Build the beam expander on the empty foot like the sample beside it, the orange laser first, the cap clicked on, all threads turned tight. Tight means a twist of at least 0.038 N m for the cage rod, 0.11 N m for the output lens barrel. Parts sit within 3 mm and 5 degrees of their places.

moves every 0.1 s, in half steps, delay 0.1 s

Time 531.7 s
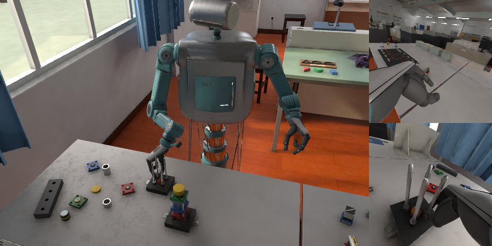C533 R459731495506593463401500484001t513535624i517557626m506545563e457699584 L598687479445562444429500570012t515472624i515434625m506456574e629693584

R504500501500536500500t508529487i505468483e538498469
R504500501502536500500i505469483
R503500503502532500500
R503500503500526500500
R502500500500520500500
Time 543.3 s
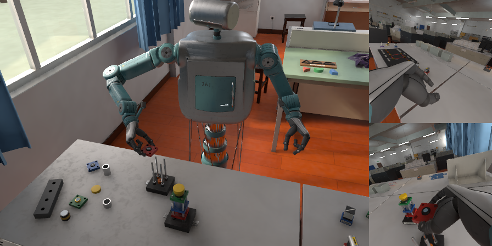C533 R456688488573558464456500410033t515514624i516579625m507544563e403653594 L598687479445562444429500570012t515472624i515434625m506456574e629693585

R531522501500482498500
R518530500500486500500
R510534500500490500500
R504530501500494500500
R502520500
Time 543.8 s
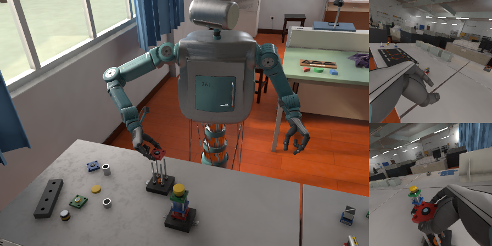C533 R461696489577558473467500406033t515514624i516579625m507544563e404654590 L598687479445562444429500570012t515472624i515434625m506456574e629693585

R500510500t503523496i501477496m500501500
R500506500
hold
hold
hold
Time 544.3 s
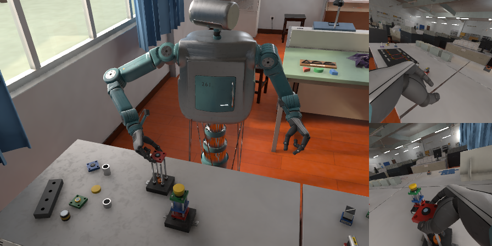C533 R461697489577558473467500406033t516514624i514578625m507545563e404655589 L598687479445562444429500570012t515472624i515434625m506456574e629693585

R500504500500498500500
R500508500
R500510500
R500512500
R500512500
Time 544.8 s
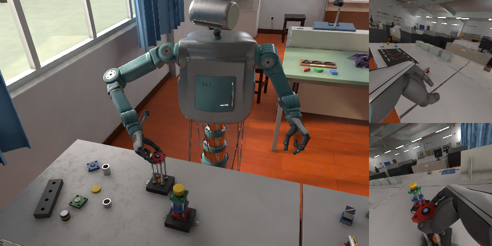C533 R461700489577558474468500405033t516514624i514578625m507545563e404655589 L598687479445562444429500570012t515472624i515434625m506456574e629693585

R500512500
R500512500500498502500t500523496
R500508500
R500506502500500500500
hold
